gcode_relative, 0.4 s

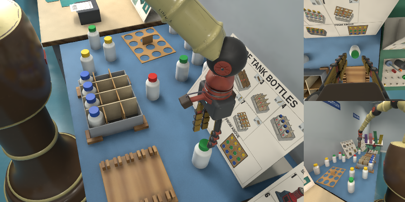R 608 -512 163, 0 0 -100, -1 -100 0, 53. Base. Camera 322 -855 777, 22 63 -75, 94 -34 0

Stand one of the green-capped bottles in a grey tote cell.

G91 G1 X0.8 Y-1.4 Z-20.0
